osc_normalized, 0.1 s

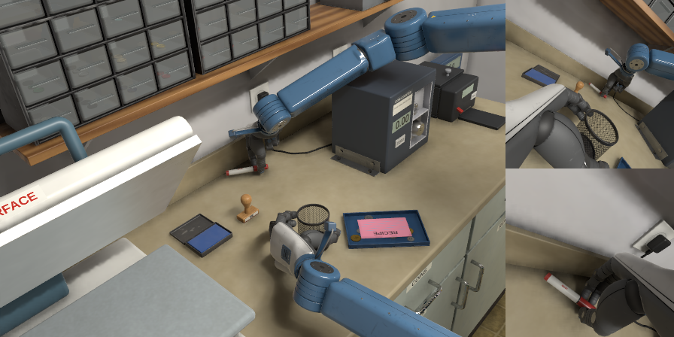R 838 -571 30, 1 -5 -100, 25 -97 5, 14, tips 22 48 176, 33 84 177, 9 83 178, -14 59 81, -31 59 74. L 697 -216 61, -47 -80 -37, -86 51 0, 97, tips 21 -7 177, 33 -125 178, 9 -126 178, -14 -57 94, -30 -55 84. Camera 756 730 861, 7 -84 -54, -100 -2 -9

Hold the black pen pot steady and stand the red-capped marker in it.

[-0.032, 0.032, 0.083, -0.030, -0.007, 0.035, 1.00, 0.000, 0.000, 0.000, 0.000, 0.000, 0.000, 0.000, 0.000, 0.000, 0.003, 0.010, -0.008, 0.000, 0.000, 0.000, 0.000, 0.000, 0.000, 0.000, 0.000, 0.000, -0.15, 0.000, -0.022, 0.000, 0.000, 0.023, 0.000, 0.000, 0.021, 0.000, 0.000, 0.000, 0.000, 0.000, 0.000, 0.000]
